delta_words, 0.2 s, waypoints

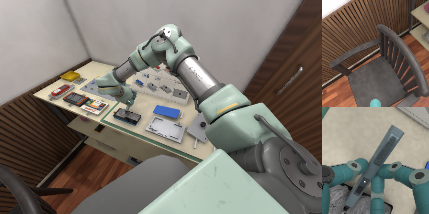R -172 484 513, 16 83 54, 93 5 -36, 9, tips 0 -19 146, 6 7 143, -6 7 143. L -588 242 -77, -60 58 55, 57 -16 80, 142, tips 0 82 147, 71 -41 147, -71 -41 147. Base. Head -33 47. Camera 577, 0 73 68, 100 0 0

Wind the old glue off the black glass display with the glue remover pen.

R left 6 away 3 tipaway 0 close 9t500514494i492492495m508492494 L right 0 tipaway 0 B500500500
